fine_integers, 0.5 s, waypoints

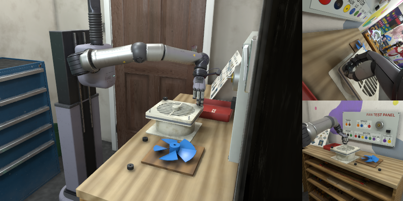R 601 -8 109, 0 0 -100, 15 -99 0, 17, tips 13 24 105, 20 54 106, 5 53 106, -8 34 55. Base. Camera 803 -1007 463, -38 86 -33, 91 41 0
60082,-823,10933,31288,2381,-45,1675,1283,2422,10463,2044,5416,10578,488,5298,10606,-833,3353,5532,0,0,0

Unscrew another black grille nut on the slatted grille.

60070,-809,10932,26660,16635,-64,0,1414,3897,9938,1925,4726,10358,478,4565,10220,-833,3353,5232,2,0,1
